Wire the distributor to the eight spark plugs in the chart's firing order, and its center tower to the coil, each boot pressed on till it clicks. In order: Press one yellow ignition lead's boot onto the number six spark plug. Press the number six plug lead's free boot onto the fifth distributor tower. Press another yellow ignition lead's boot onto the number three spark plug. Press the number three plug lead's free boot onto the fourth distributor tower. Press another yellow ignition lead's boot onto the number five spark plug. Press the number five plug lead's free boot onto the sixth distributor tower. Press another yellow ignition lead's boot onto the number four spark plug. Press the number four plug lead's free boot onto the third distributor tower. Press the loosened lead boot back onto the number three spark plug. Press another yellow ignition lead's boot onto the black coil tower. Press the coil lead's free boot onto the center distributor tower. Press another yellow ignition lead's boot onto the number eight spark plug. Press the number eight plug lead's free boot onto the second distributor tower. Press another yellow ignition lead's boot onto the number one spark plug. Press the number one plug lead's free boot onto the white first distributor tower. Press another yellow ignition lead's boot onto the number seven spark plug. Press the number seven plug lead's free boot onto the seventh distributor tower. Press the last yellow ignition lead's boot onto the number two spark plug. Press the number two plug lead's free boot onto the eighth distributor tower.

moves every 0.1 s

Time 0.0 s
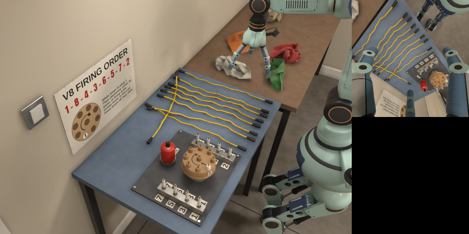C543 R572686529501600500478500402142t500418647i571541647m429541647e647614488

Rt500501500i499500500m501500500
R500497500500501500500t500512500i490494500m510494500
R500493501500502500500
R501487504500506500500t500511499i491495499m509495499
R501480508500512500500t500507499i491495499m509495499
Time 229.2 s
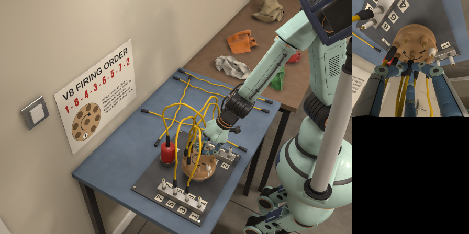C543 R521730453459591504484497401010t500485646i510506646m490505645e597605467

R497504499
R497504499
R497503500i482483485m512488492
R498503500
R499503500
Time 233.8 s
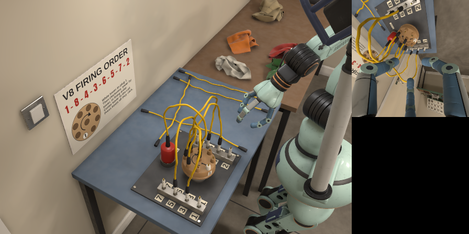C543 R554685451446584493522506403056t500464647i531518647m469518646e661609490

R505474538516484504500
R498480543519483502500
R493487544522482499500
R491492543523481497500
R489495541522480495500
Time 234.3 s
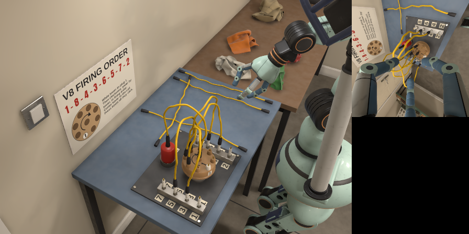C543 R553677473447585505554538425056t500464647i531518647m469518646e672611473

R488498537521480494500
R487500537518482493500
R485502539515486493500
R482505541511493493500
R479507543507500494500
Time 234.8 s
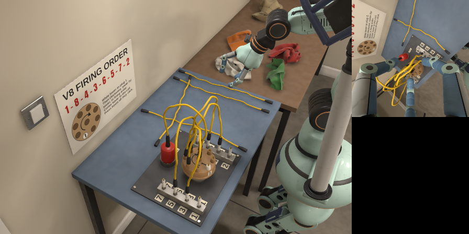C543 R545678494457589515576545452056t500464647i531518647m469518646e656604461

R475510544503505494500
R472513543501507494500
R469518541500507494500
R467522536500507494500
R465526528500505495500
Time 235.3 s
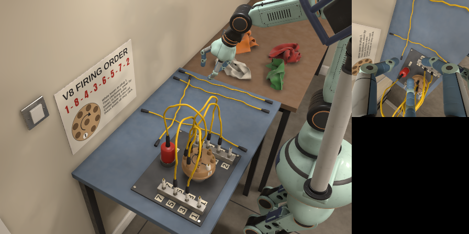C543 R530687516470594519575535444056t500464647i531518647m469518646e626600468

R463530521499502495500
R462533513498499495500
R462536505498498495500
R462538496498497495500
R463538490498495496500
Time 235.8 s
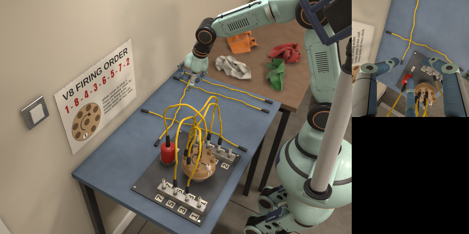C543 R510706520480597513580524445056t500464647i531518647m469518646e597606481

R465539485498495496500
R467539481498495496500
R469538478498494497500
R471538477498494497500
R472539476498494497500
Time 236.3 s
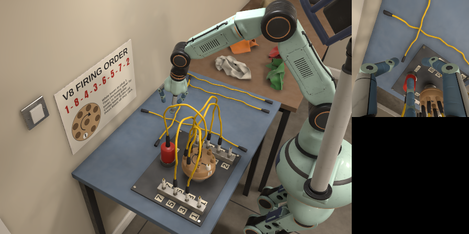C543 R492727509487599507587515454056t500464647i531518647m469518646e574619484

R473540475498494497500
R476540475498494498500
R480539478499495498500
R485537482499496498500
R489534487499498499500
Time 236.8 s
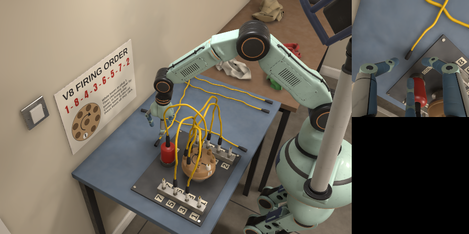C543 R481748498492600504592509462056t500464647i531518647m469518646e557635483

R493528492499499500500
R497522496500499500500
R499514499
R500508500
R501504500
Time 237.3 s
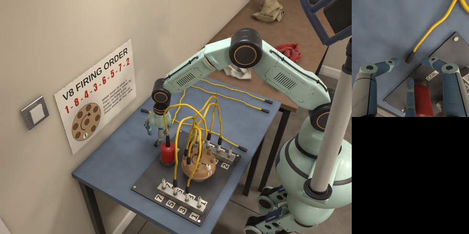C543 R479757496492600504592509463056t500464647i531518647m469518646e552642482

R500502500
hold
R500500500
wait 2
R500503501t500505500i496498500m504498500
R501507501
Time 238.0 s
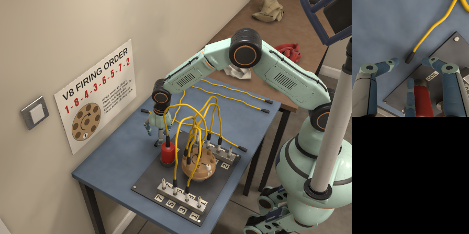C543 R479758496492600504592509463055t500465647i531518647m469518646e551642483

R501511501t500505500i496498500m504498500
R501514502500501500500t500505500i496498500m504498500
R501516502t500505500i496498500m503498500
R501516502t500505500i496498500m503498500
R500514501t500505500i496498500m503498500
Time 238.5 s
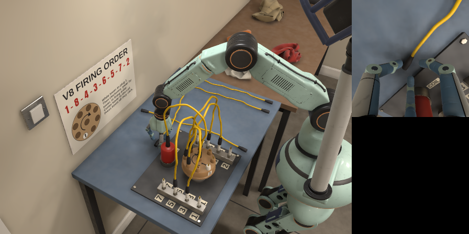C543 R480765497492600503592509462041t500473647i525514647m475515646e549646484

R500513500t500505500i496498500m503498500
R499510500t500505500i496498500m503498500
R499506501t500505500i496497500m503498500
R500507500t500499500i497498500m503498500
R500509500t500498500i497498501m503498501
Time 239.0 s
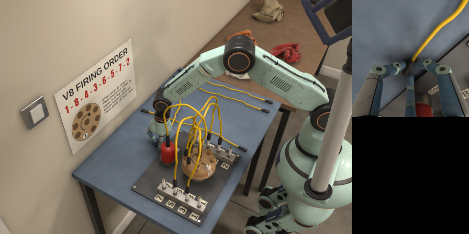C543 R480769497492600503592509462029t500480647i519511646m479512646e548649484

R500510500i497498501m499501501
R499511500
Ri497499501
Ri498499501
hold
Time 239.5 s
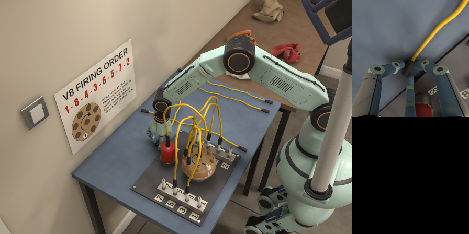C543 R480769497492600503592508462027t500477647i515508645m480511645e547649484

Ri498500502m497502502
hold
Ri499500502
Ri498500502
Ri498499502m497502502
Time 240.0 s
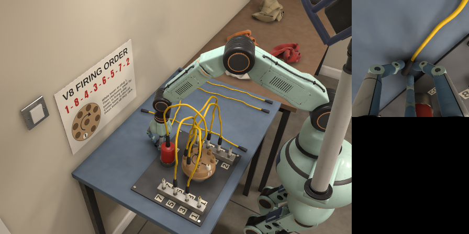C543 R480769497492600503592508462024t500477647i512506645m479512645e547649484

hold
Ri501501502
Rt500510496i492496496m508496498
Rt500519491i482490487m519489491
Rt500526486i474485479m528484483
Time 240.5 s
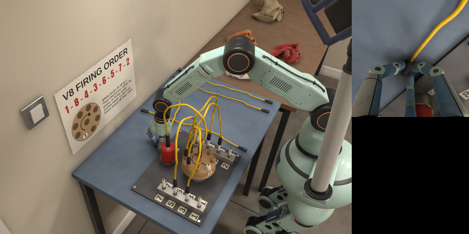C543 R480770497492600503592509462014t500480645i506506643m485508642e547650484

Rt500523488i478485482m521488487
Ri482481483m514491491
Ri483481484
Ri484480483
hold
hold
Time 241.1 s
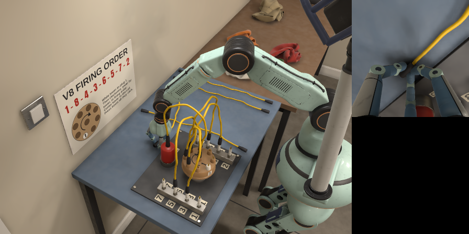C543 R479770497491599504592510462008t500482644i503507642m491506640e547649484

R502502500i485479483
R502496500
R501484500499501497500
R501473499499502495500t500523487i485478483
R502465498497504491500t500524487m512493492
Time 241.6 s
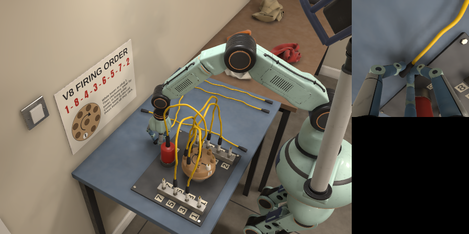C543 R480764497495600503592506460008t500481645i503506642m492505640e549646483

R503463497495507487500
R504466496494512483500
R506470495492516481500
R507475495490520481500t500524486i485477483m511494493
R508478495489523482500
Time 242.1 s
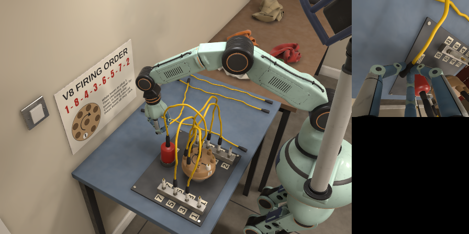C543 R483747495520597490579478443008t500481645i504506642m492505640e547651486

R508481495489524484500
R509483496490525485500t500525485i485476482
R509485496490525485500t500524486m509494494
R508487497489525485500
R508489497489524484500
